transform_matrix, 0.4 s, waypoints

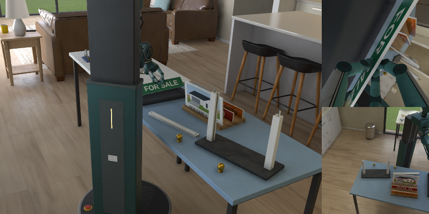R 494 -67 105, -40 -67 -63, -47 -44 76, 0, tips 0 -13 151, 5 3 152, -5 3 152. Base. Camera -1541 -537 890, 89 20 -41, 24 -97 3
matrix: 0.786 -0.472 -0.398 0.494 -0.602 -0.438 -0.668 -0.067 0.141 0.765 -0.628 0.105; gripper: 0.000; thumb: 0.000 -0.013 0.151; index: 0.005 0.003 0.152; middle: -0.005 0.003 0.152
base: 0.000 0.000 0.000

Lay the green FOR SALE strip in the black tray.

matrix: 0.779 -0.477 -0.407 0.494 -0.614 -0.448 -0.650 -0.066 0.128 0.756 -0.642 0.091; gripper: 0.042; thumb: 0.000 0.017 0.130; index: -0.030 -0.017 0.116; middle: 0.032 -0.018 0.114
base: 0.000 0.000 0.001
